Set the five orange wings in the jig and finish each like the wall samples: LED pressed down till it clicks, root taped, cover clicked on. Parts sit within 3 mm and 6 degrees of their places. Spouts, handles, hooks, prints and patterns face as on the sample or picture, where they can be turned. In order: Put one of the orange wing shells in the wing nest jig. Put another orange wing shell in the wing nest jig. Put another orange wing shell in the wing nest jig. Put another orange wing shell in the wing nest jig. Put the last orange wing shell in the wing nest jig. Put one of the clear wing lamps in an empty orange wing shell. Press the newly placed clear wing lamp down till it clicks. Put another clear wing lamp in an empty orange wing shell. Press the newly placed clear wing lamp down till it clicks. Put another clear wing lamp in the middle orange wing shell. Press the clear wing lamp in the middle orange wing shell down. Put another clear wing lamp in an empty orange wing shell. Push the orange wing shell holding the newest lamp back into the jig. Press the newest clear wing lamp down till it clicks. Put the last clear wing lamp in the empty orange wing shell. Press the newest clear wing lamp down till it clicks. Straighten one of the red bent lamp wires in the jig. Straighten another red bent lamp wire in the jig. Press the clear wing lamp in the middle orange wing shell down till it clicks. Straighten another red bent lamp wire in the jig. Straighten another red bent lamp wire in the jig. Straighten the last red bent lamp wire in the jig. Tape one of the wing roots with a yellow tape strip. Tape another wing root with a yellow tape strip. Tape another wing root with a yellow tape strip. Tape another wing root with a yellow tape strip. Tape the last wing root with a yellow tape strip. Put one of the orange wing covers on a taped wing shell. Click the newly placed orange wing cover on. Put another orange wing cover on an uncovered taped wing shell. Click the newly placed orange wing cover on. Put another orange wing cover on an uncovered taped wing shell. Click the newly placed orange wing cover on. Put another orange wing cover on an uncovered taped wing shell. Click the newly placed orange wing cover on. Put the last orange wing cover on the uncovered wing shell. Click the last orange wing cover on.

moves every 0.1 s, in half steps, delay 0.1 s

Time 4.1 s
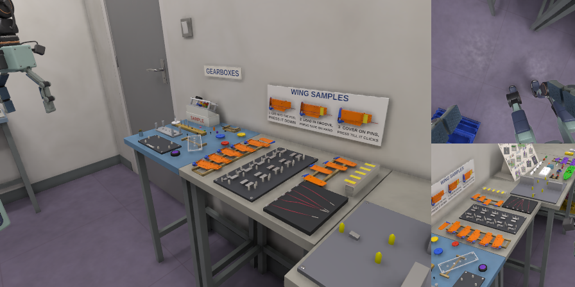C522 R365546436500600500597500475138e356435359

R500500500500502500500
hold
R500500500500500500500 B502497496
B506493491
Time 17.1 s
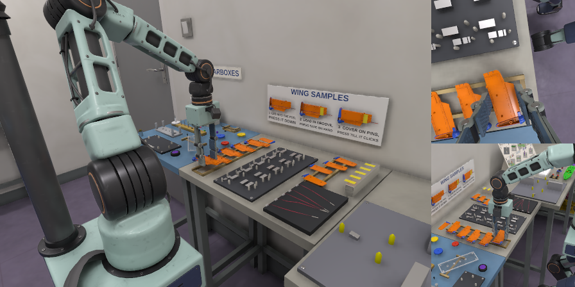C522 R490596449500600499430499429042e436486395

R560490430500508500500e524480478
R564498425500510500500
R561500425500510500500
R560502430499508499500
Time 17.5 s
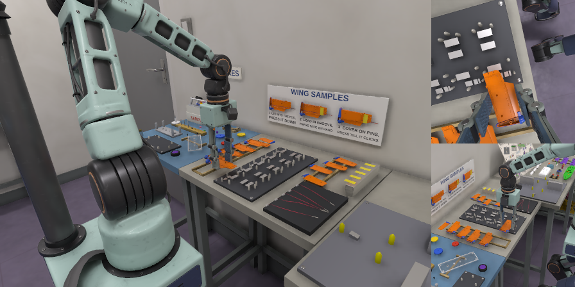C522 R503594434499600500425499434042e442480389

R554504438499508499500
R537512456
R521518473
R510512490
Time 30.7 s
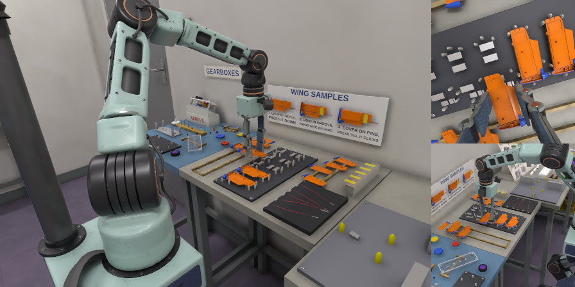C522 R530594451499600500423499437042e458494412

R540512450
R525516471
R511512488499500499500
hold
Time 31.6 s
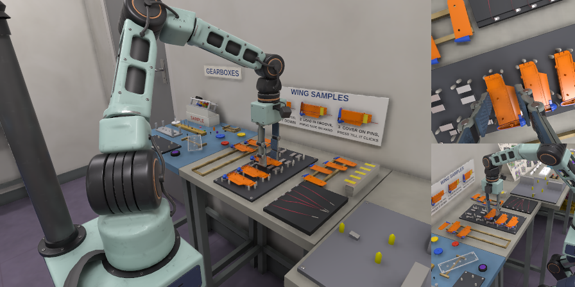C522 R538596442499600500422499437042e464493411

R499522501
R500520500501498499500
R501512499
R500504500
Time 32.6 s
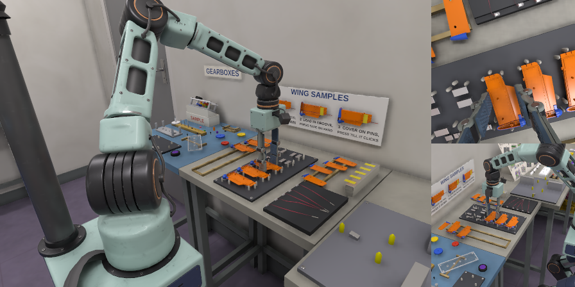C522 R538601442500600501423501436043e464493412

hold
hold
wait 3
R500484500
R497468506
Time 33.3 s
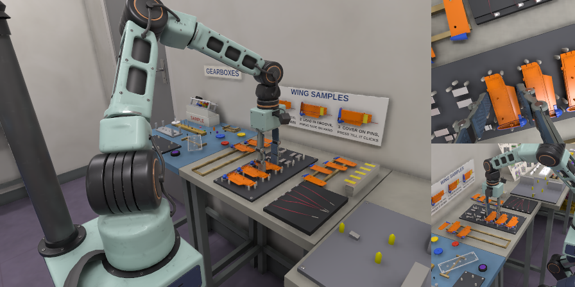C522 R538601442500600501423500437049e464493412

R489466531
R480474561
R472486584
R469498592e486536537
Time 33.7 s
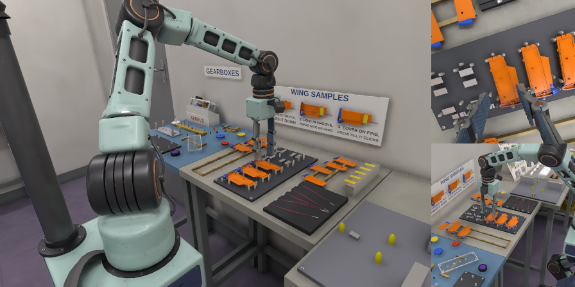C522 R535594451500600501423501436049e462493411

R468506597499502501500
R466506595
R470504591
R472504584
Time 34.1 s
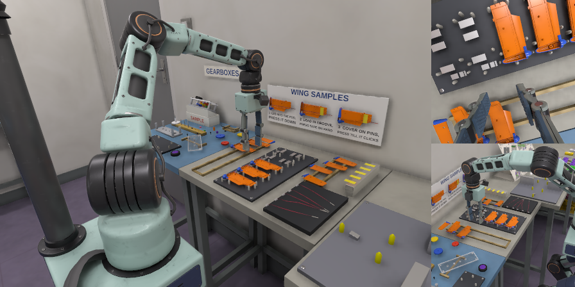C522 R528595472500600499422499437049e460502419

R477504564
R487502540
R495500520
hold
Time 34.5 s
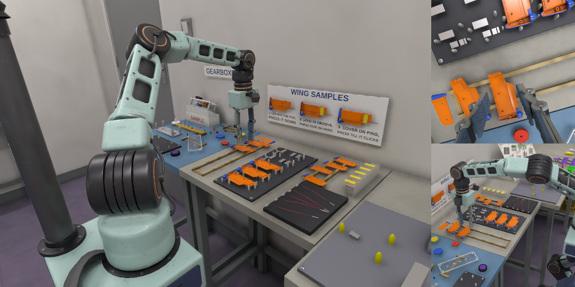C522 R523595484500600499422499437049e461508424

R500500500501500501500
hold
hold
R497510503500502500500
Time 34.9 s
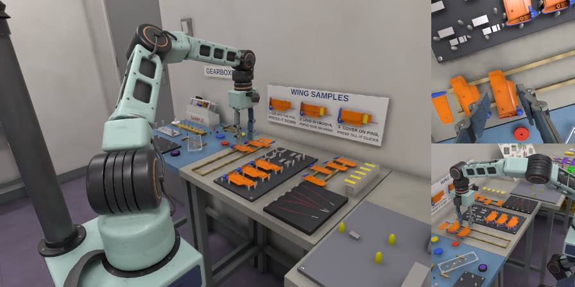C522 R523595484499600500422499437049e462509424

R494522506500504500500
R494528506500506500500
R496526504
R497522503499502499500
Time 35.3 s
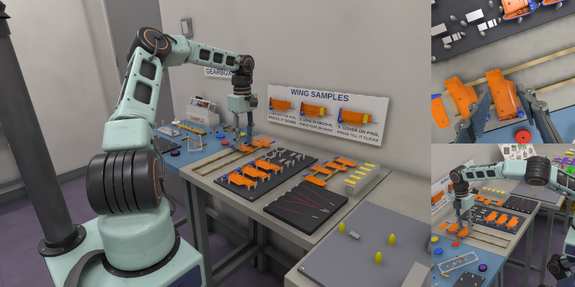C522 R522600485499600500420499440049e461510426

R499518501e494514509
R500510500500500500500e497510506
hold
hold
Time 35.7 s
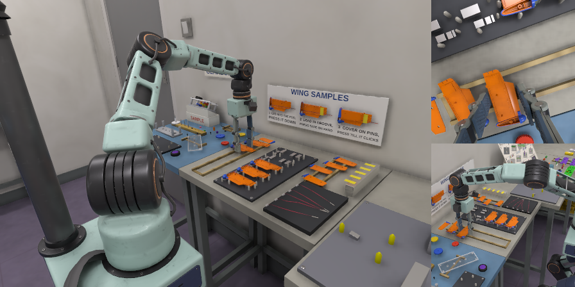C522 R522603485499600499420499440049e461513427

R500500500500500500491
hold
hold
hold
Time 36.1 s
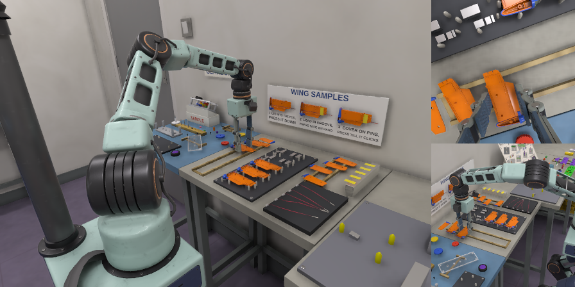C522 R522603485499600499420499440042e461513427

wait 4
R500484500
R503466497
R518456478
R536460457500498500500
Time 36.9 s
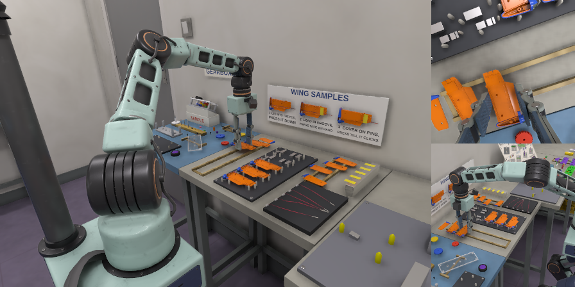C522 R522599485499600499420499440042e461511426

R550474437
R558490425500498500500
R564500423500498500500e525480485
R564500423500498500500e527484487
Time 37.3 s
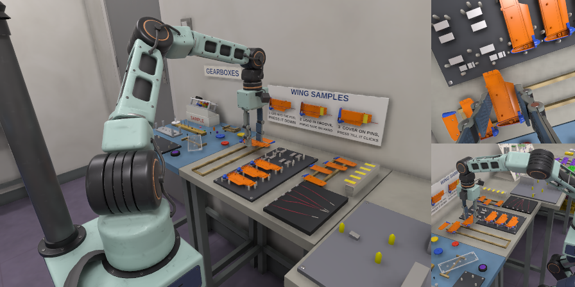C522 R532594473499600500421499439042e465504421

R561500425500498500500e529486487
R554504433
R539512451497498500500
R524518473
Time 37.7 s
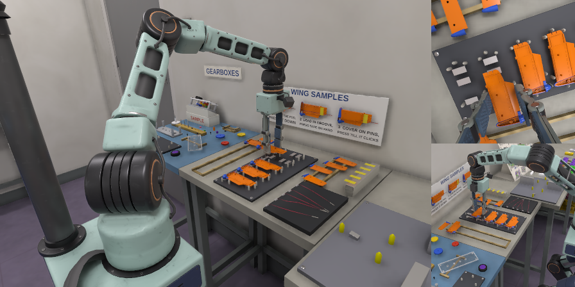C522 R546594457499600501422499438042e471501418

R511514488
hold
hold
hold
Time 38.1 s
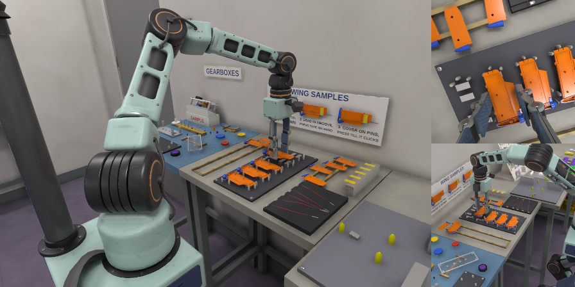C522 R549597453499600499422499437042e473502418

hold
R499510501501500499500
R499522501
R499522501
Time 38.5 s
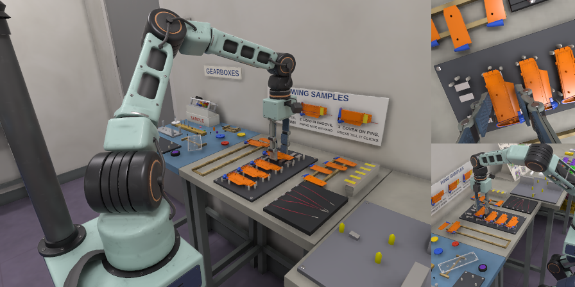C522 R549598453499600500422499437042e473502418

R500516500
R500508500
hold
hold
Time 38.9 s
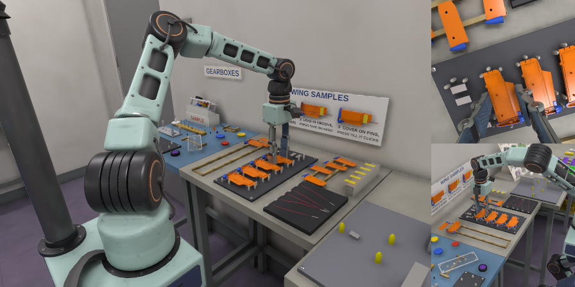C522 R549601453499600500422499437042e473503419

R500500500500500500507
hold
hold
hold
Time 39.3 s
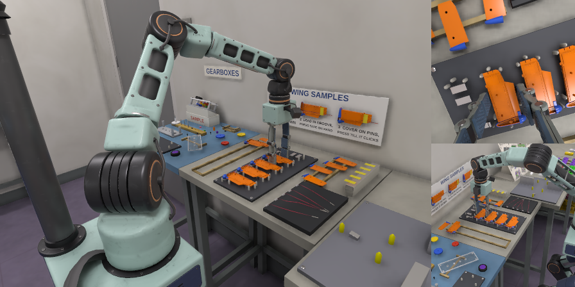C522 R549601453499600500422499437049e473503419

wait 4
R500484500
R500470506
R492466528
R484472554500496500500
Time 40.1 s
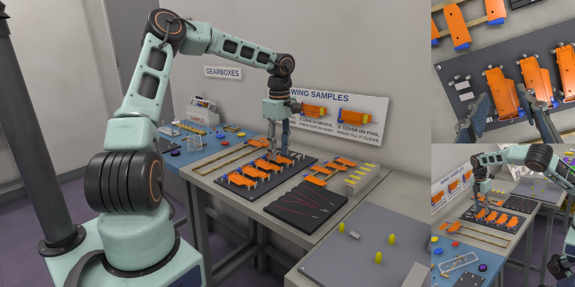C522 R549597455499600500422500437049e473502418

R479486577500494500500
R477500589500494500500
R476506594501494501500e508546532
R476504594501494501500
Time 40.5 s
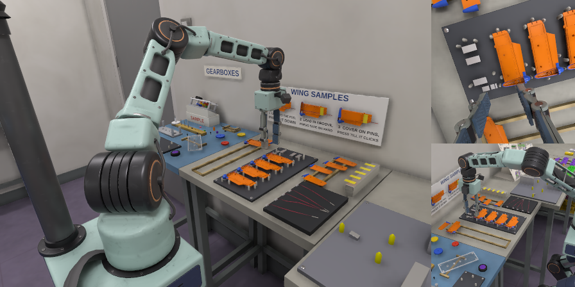C522 R544594472499600500425499434049e473506422

R476504588500494500500
R479504580500494500500
R484504560503496500500
R492502537
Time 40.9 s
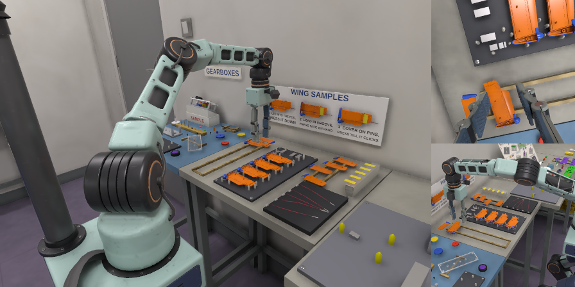C522 R539595490499600499428499431049e477517428

R496500518
hold
hold
hold
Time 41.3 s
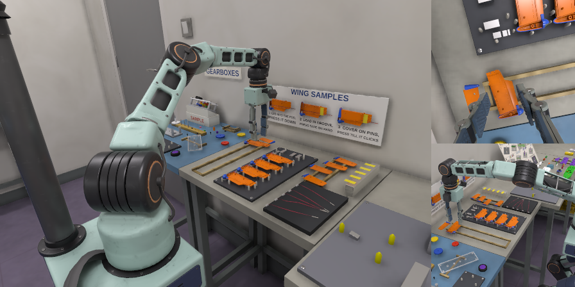C522 R538595493499600500428499431049e479520429

R497510503499498501500
R497522506
R497528506497498500500
R499526504
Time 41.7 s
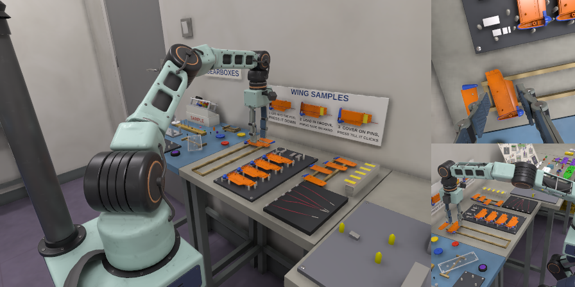C522 R537598494499600499428498430049e479521430

R499522501
R500518500
hold
R500504500
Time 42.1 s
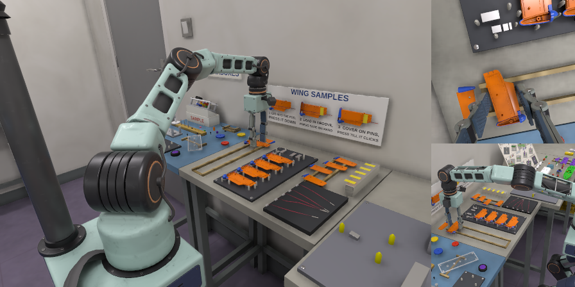C522 R537603495499600498429498430049e479524431

R500500500500500500491
hold
hold
hold
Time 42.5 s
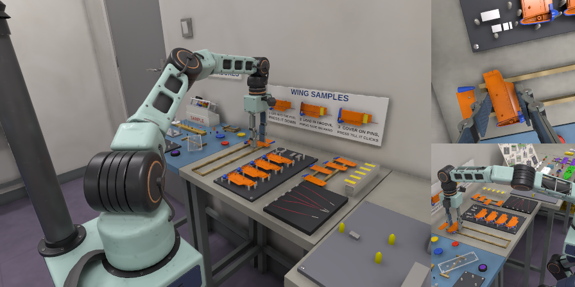C522 R537603495499600498429498430042e479524431

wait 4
R500486500
R503470497
R514458480
R528456460500504500500
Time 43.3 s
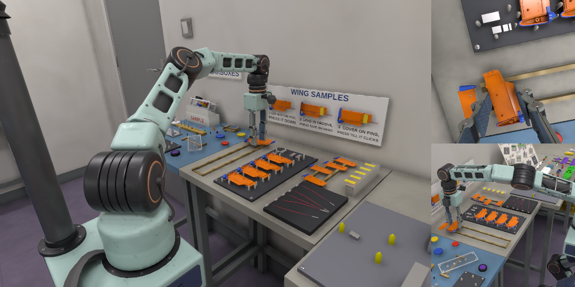C522 R537600494499600498429498430042e480523430

R543472441501506501500e500468483
R553490428501508501500
R558498423500508500500
R558498423499508499500
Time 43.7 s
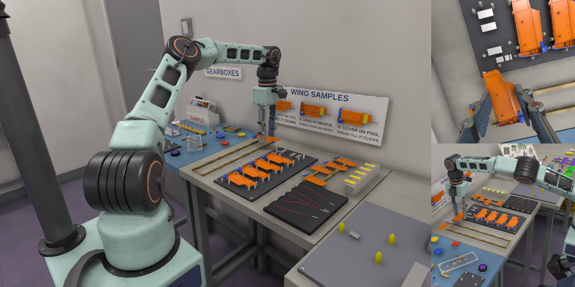C522 R546594483498600500426498433042e480516427

R552502426499506499500
R547506434500506500500
R533510457
R521516476499502499500
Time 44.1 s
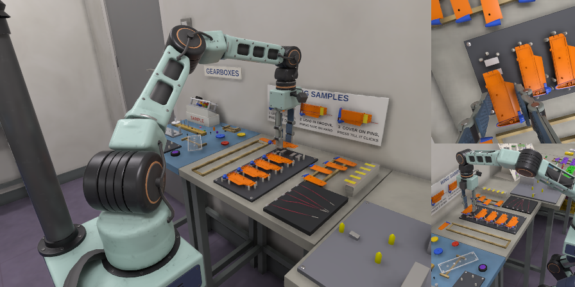C522 R558594467498600500423499437042e484511423

R508514489
hold
R500500500
hold
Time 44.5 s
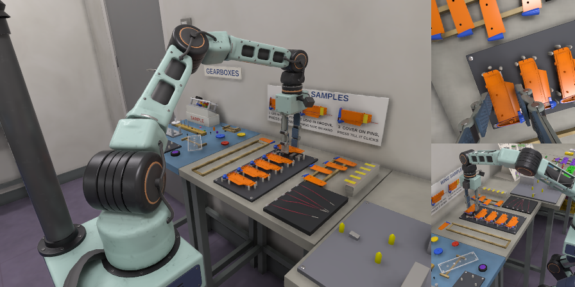C522 R561597463499600500422499437042e485511422

hold
hold
R499512501
R500522503499502499500
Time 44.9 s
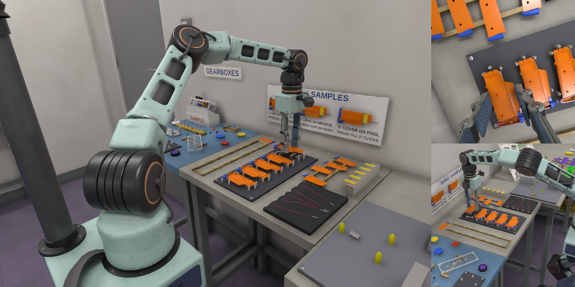C522 R560597464499600499422499437042e485511422

R500522503
R500516500
hold
R500502500
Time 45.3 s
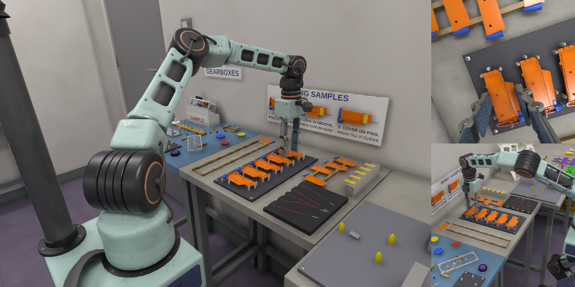C522 R560601464500600499422499438042e485513424

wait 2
R500502500500500500507
Re499508504
R500500500
hold
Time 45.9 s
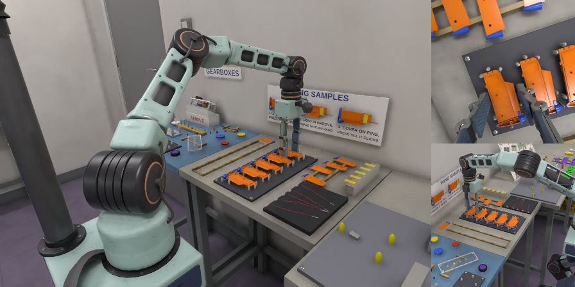C522 R560601464499600499422499438049e485513424

hold
hold
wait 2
R501484501
R501468499500496500463
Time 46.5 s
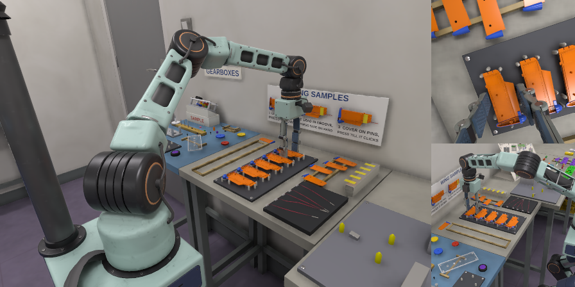C522 R560601464499600499422499438049e485513424

R497462486499486501500
R492470473497476500500
R488484466496468499500
R485492463494464497500
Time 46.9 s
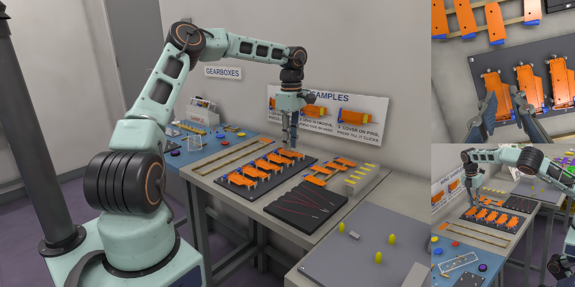C522 R559594460500600498430498428017e484509421

R487498462493464499500
R487500462494466497500
R487500462494466497500
R484498462494464497500e476474485
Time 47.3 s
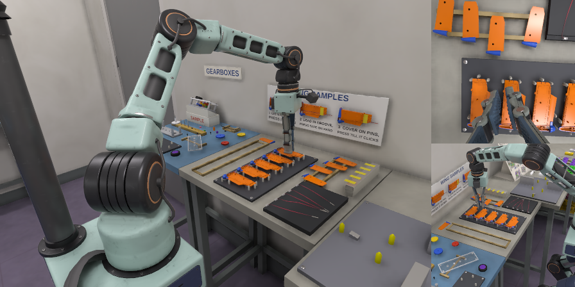C522 R557593452503600494452497412012e479502418

R487498462494464497500e474474483
R487498462496466496500
R487498462496466496500
R487498462496466496500
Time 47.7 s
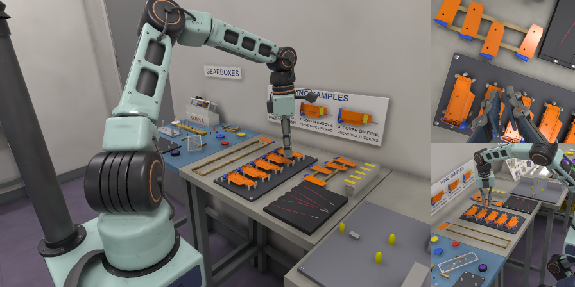C522 R553593443508599493477495403012e474496413

R488500463496464496500
R487500465497466497500
R485498463497466497500
R487498462497464494500
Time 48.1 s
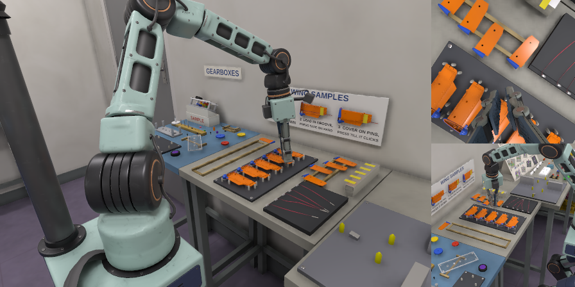C522 R551593435512599494504493400012e470489406

R492500462497464494500
R495502465499466496500
R499502466499466496500
R504504467499466496500
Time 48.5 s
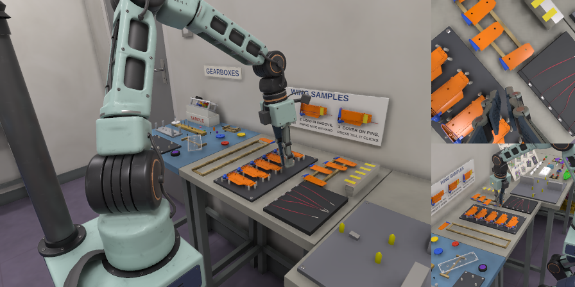C522 R549593427518598497530492405012e468482396

R509506467499466496500
R514506469500466494500
R518506470500466494500
R518506473500470494500
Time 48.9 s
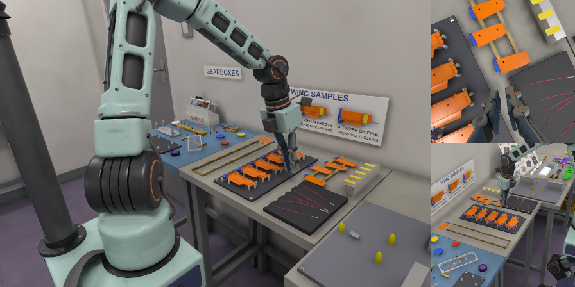C522 R551594420522598502554490416012e470477387

R514506480500478497500
R510504487500484497500
R506502494
hold
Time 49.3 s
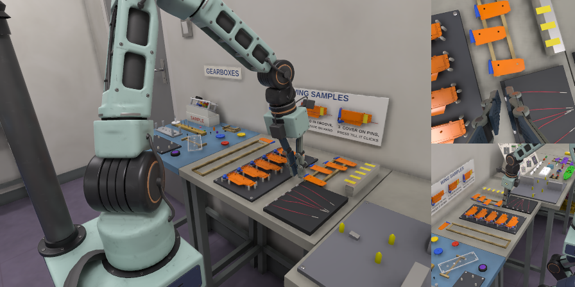C522 R554595416524597506566489426012e473476383

hold
R499504501497500497500
R497508503493498493500
R494512503487496487500e472510532
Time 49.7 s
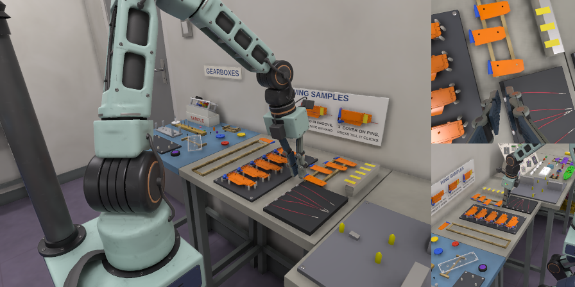C522 R554596416525597505566486426012e473476383

R493516502483494483500
R492516503481494482500
R494514503484494482500
R496512501488496486500
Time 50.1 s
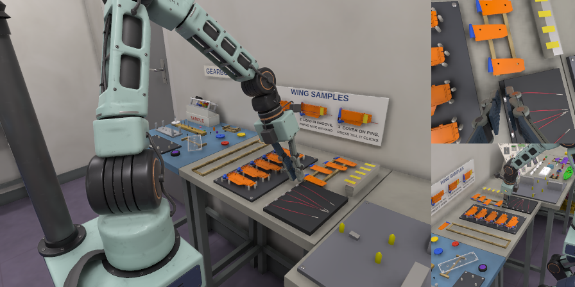C522 R553599417537593494567470432012e466479391

R499510501493498490500
R503512500
R504512499
R504508499
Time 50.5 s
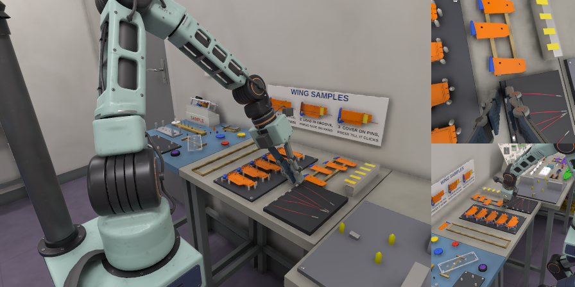C522 R553602417543590491565462434012e461482397

hold
hold
R500500500500500500488
hold
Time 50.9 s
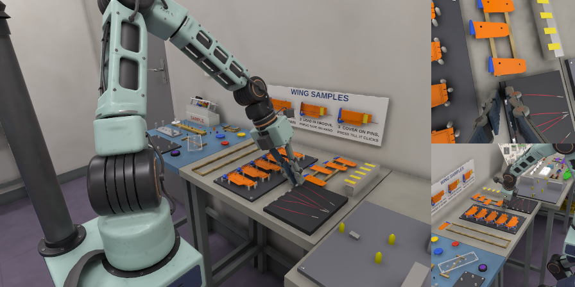C522 R553602417543590491565462434012e461482398

hold
hold
R500500500
hold
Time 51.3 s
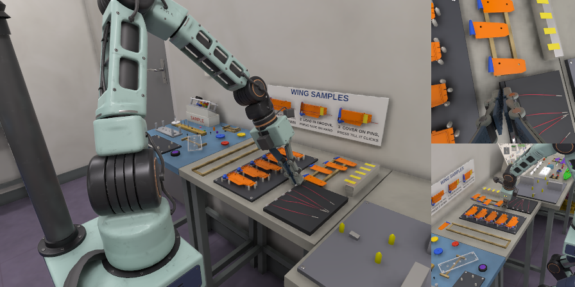C522 R553602417543590491565462434003e461483398

hold
hold
hold
R497496500
R497494500
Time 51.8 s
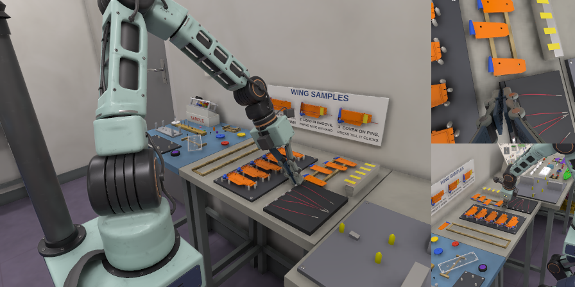C522 R553602417543590491565462434003e461482397

R497496500
hold
R500500500
hold
R501498501
R503486506
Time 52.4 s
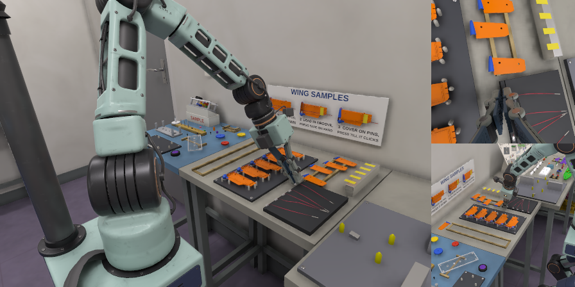C522 R553601417543590491565462434003e461482397

R506476514500502500500
R515478539500506500500
R524484565500508500500
R531486583499510501500
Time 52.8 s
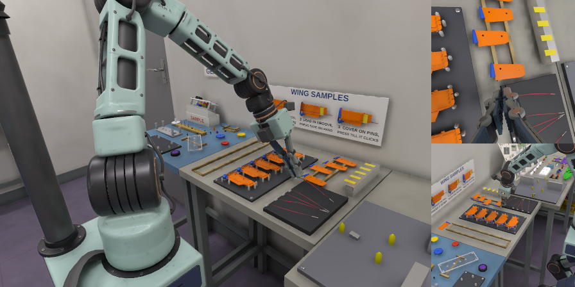C522 R554598421542590490564463433003e461483398

R535486590500512500500
R536488593501512499500
R531488594503512500500
R521494596507508504500e529548545
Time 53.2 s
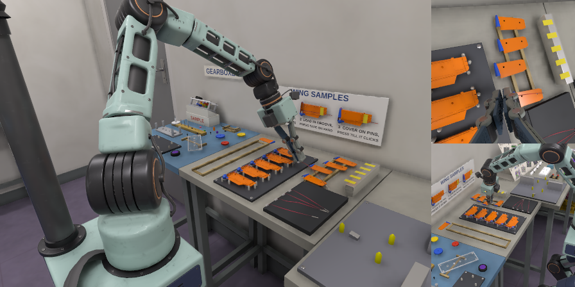C522 R561595440541590485558462428003e465492410

R507504596513504510500
R483512581520500514500
R466516564524496518500
R460514553524492518500
